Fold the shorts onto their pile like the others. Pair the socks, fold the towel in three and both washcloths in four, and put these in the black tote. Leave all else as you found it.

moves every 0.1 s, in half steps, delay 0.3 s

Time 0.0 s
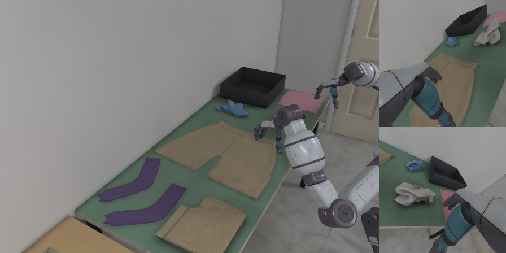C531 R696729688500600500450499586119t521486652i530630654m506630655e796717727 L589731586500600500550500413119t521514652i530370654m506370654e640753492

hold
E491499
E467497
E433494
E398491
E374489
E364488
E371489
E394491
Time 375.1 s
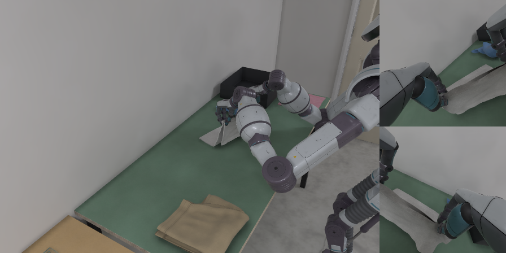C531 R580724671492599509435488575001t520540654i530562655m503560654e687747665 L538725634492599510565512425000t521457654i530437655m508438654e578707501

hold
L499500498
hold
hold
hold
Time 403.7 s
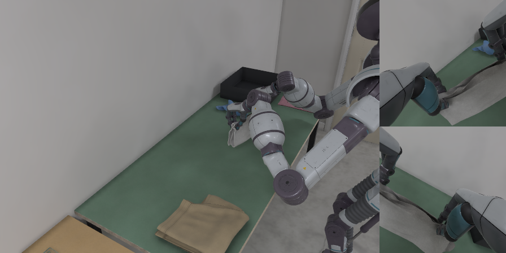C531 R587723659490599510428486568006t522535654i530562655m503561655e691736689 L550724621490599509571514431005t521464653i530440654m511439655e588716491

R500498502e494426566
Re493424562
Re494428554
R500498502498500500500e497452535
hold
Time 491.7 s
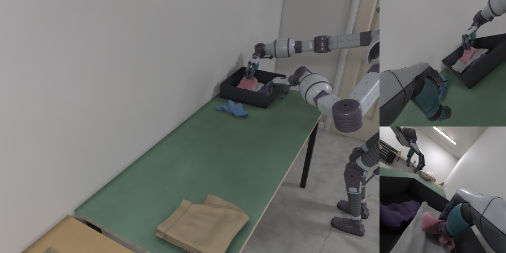C531 R606744820473588460452452427000t520544653i529562655m505562654e727685819 L624728708482597518570526434060t521483653i530402654m506402655e665682566

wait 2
Rm502488493
R500502500
R501504502502500499500
R502508503505500497500
R504512507507500496500
R505516508508500495500
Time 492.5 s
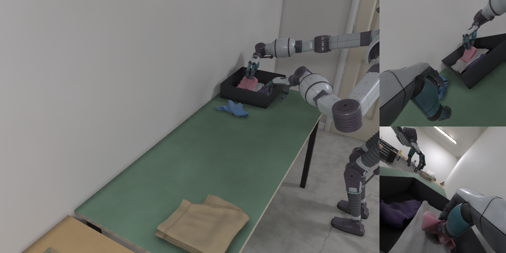C531 R606744821474588461451453426000t520544653i529562655m505562654e728685820 L624728709482597518570526434060t521483653i530402654m506402655e665682566

R505520508510500493500
R504520507510500493500
R504518507510500493500
R504520507510500493500e493488500
R503518505510500493500e493488500
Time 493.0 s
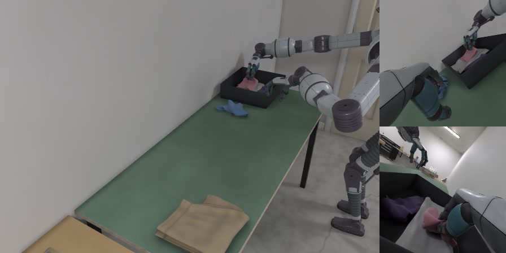C531 R608748823477591466450459424000t520544653i529562655m505562654e728684820 L624728709482597518570526434060t521483653i530402654m506402655e665682566

R501516502510500493500e494492499
R501514502e497500499
R501508502505500497500
R501504502
hold
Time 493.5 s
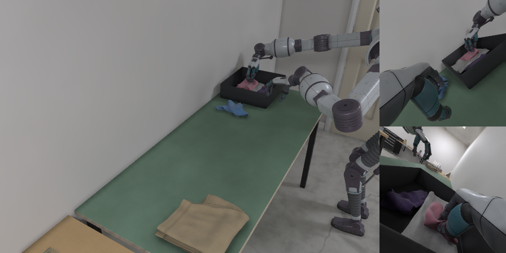C531 R609753824482595474448468421000t520544653i529562655m505562654e726682820 L624728708482597518570526434060t521483653i530402654m506402655e665682566

hold
R498490497498500501500 L499500498
R495476492 L498500497
R492460488497500502500 L497498495
R489448483495500503500 L496496493
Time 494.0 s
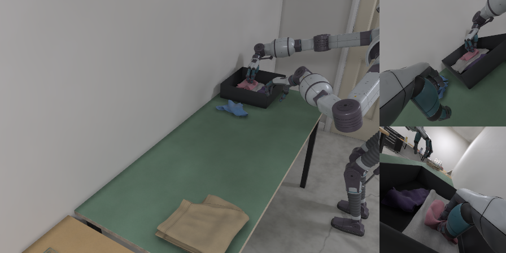C531 R609754824484596476447471420000t520544653i529562655m505562654e726682820 L624728708482597518570526434060t521483653i530402654m506402655e665682566

R487438480493500504500 L495496492
R484432475493500504500 L493496490
R483432470e508474516 L492496488
R484432468497500502500e507472517 L492496488
R487430466497500502500e508472516 L493496490
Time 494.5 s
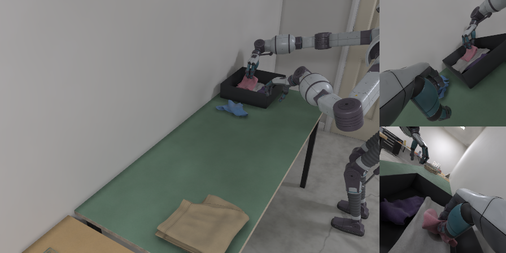C531 R606742820481594472448466421000t520544653i529562655m505562654e729680823 L623727707482597518570526434060t521483653i530402654m506402655e666680565

R489434464497500502500e510478515 L493496490
R491434465495500503500e510478515 L493494490
R498434463 L493496490
R505430461495500503500 L493496490
R514428455495500503500 L493498490
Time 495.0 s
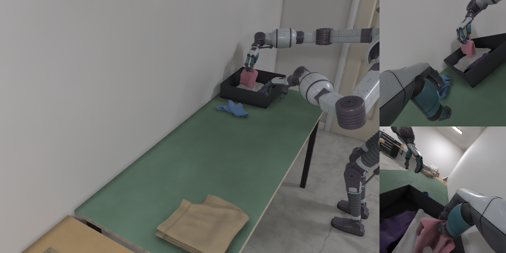C531 R602725812480593470449464422000t520544653i529562655m505562654e731673827 L621726704482597518570526434060t521483653i530402654m506402655e666676562

R523436454495500503500 L493496490
R528442451495500503500e539484530 L493496490500502500500
R532462450494500502500e539492527 L493496490
R534480449494498502500e537502524 L493498490500504500500
R536498450494498502500e540514521 L493498490500504500500
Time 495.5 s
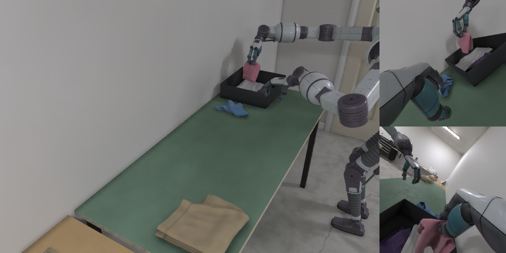C531 R605708801477592467449460423000t520544653i529562655m505562654e737669833 L619725702482597518570526434060t521483653i530402654m506402655e667672561

R540500448493500504500e543516522 L493498490500504500500
R543498445493500504500e548514521 L495494492500504500500
R549500444493500504500e546514520 L495496489500504500500
R553502442e545514518 L493496490
R554502441495500503500e547512517 L492498488500502500500
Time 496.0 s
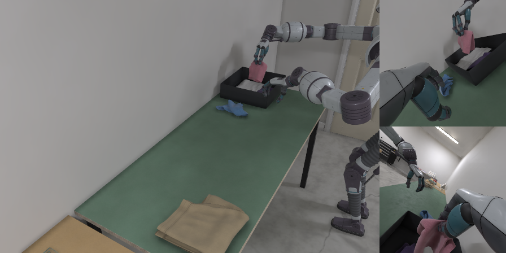C531 R615704788475590463450456425000t520544653i529562655m505562654e747669839 L618724699482597519568526431060t521483653i530402654m506402655e668667558

R556504439494498502500e546512515 L493500490500504500500
R556502439493498504500e543510515 L492498488
R554502441493500504500e540510514 L493496490500504500500
R554504441e539510513 L493496490500504500500
R550502441494500502500e533510510 L493496490500504500500
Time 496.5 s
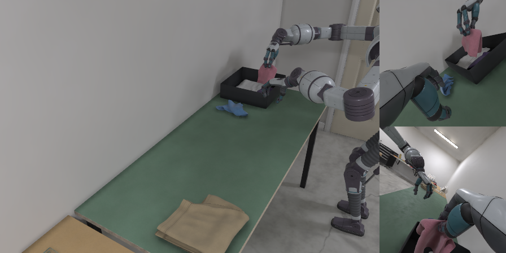C531 R628704773473588460452452427000t520544653i529562655m505562654e759671844 L616724697483597519566526429060t521483653i530402654m506402655e669663556

R547500443493498504500e529508507 L492496488
R545508442492498503500 L492498488500504500500
R546514439492500505500 L492498491
R545526437492500505500 L492498491500504500500
R545534437492500505500e524538496 L493498490
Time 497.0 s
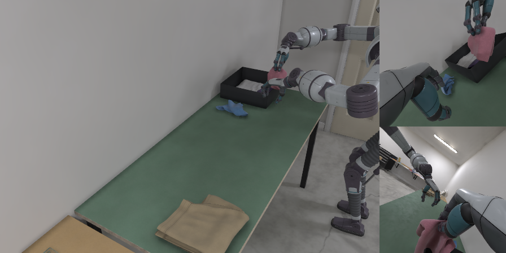C531 R641705758470585456453447429000t520544653i529562655m505562654e768673847 L615723694483597520564526427060t521483653i530402654m506402655e670658555

R542540439491498504500e520540494 L492496488500504500500
R537546443490498507500e520546490 L493498490500504500500
R529552450490500507500 L493498490500504500500
R524552456492500505500 L493498490
R517558465492500505500 L492498488500504500500
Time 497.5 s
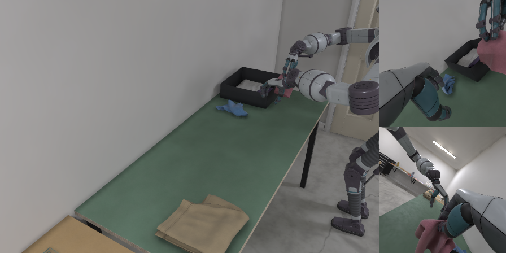C531 R652712742467580450456440433000t520544653i529562655m505562655e774680847 L613722691484597520561526425060t521483653i530402654m506402655e671654553

R512562471490500507500 L493498490
R508568476490500507500e523584466 L493498490500504500500
R504564481492500505500e520576465 L495498492
R502552489493500504500e516560470 L494498494500502500500
R502540492495500503500 L497500495
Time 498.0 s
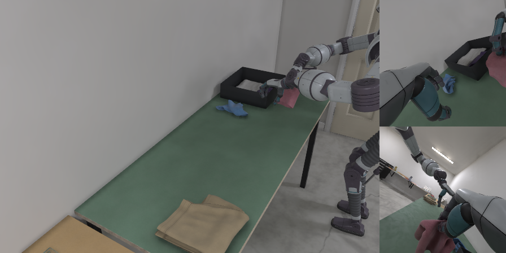C531 R657725732463574444459433438000t520544653i529562655m505562655e779695842 L611722689484597521559526423060t521483653i530402654m506402655e673650552

R499522496
R499510498 L499500498
hold
hold
hold
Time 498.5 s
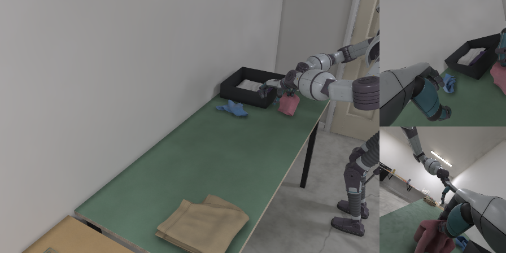C531 R657735729461571441461429441000t520544653i529562655m505562655e782709835 L610721687484597521558526423060t521483653i530402654m506402655e673648552

hold
hold
R502504503
R505510508498500501500
R510520515
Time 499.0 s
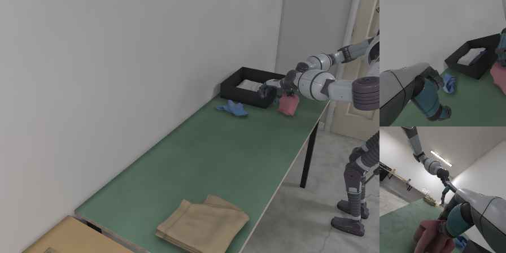C531 R657736730461571441461429441000t520544653i529562655m505562655e782709835 L610722688484597521558526423060t521483653i530402654m506402655e673648552

R514526517
R515526523498500501500
R516524525
R519520528498500501500e532510498
R520512530498500501500e532504501
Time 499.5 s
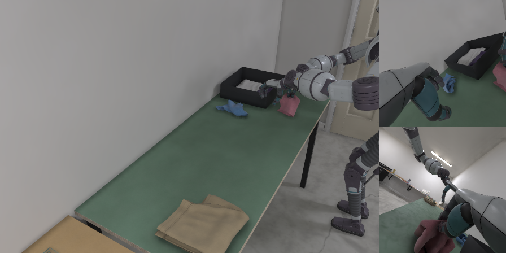C531 R659739733461570441461429441000t520544653i529562655m505562655e786712834 L610722688484597521558526423060t521483653i530402654m506402655e673648552

R521508532e533502502
R522506531498500501500e532502501
R524506532498500501500e533500502
R524504537e534498501
R524504537498500501500e533498502
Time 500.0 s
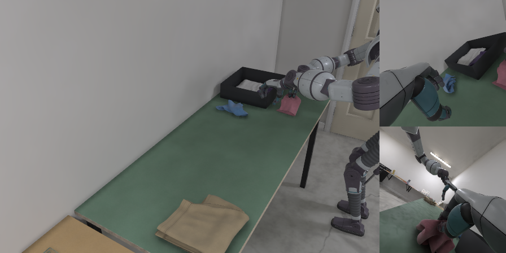C531 R664743740460569440462428442000t520544653i529562655m505562655e794715833 L610722688484597521558526423060t521483653i530402654m506402655e673648552

R524504537e533498502
R524506537496500501500e531498504
R523504535e530496502
R523506535498500501500
R523506535
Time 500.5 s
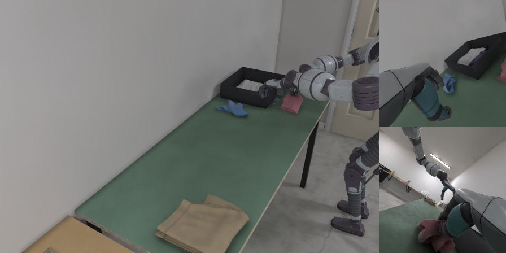C531 R670744749459568439462427443000t520544653i529562655m505562655e803714834 L610722688484597521558526423060t521483653i530402654m506402655e673648552

R522510533498500501500
R522512533
R521514532497500502500
R522516531
R521520529497500502500e527520482
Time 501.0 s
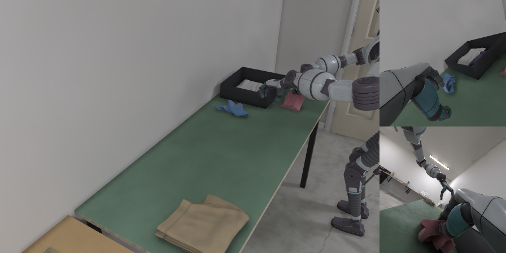C531 R675746758459567438463426444000t520544653i529562655m505562655e811713834 L610722688484597521558526423060t521483653i530402654m506402655e673648552

R521522532e524520482
R520524530e520514487
R520522530498500501500e516502495
R519524528
R520526527e517512489
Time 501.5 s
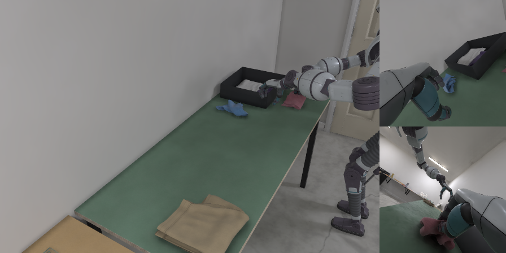C531 R681751766458565437464424446000t520544653i529562655m505562655e818716832 L610722688484597521558526423060t521483653i530402654m506402655e673648552

R516524525e515520483
R514522522e512518485
R511514517
R508514512
R504508507
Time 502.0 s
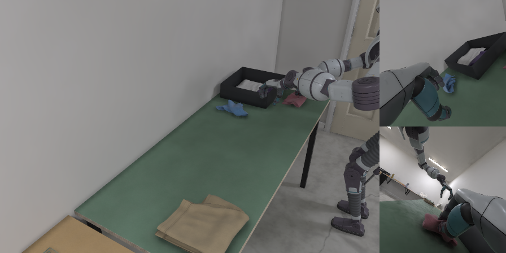C531 R685756772458564436464423447000t520544653i529562655m505562655e822719829 L610722688484597521558526423060t521483653i530402654m506402655e673648552

hold
hold
hold
R497486495503500498500
R491470489508500495500
R486450483515500490500
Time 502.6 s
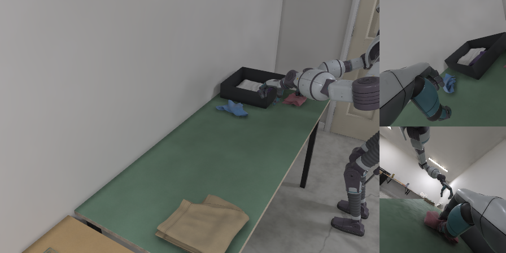C531 R687759775458564436464423446000t520544653i529562655m505562655e824720828 L610722688484597521558526423060t521483653i530402654m506402655e673648552

R485440477520498487500
R484434475523496485500e469430551
R483434478526494485500
R482438480526490485500
R482442480526488485500
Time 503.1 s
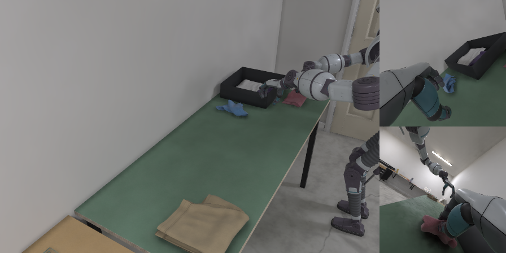C531 R684749771463574444460433438000t520544653i529562655m505562655e822713833 L610721688484597521558526423060t521483653i530402654m506402655e673648552

R484446482526488485500
R485448484526488485500
R487450487528488484500e432448523
R488450489526488485500e429448520
R487448494527486487500
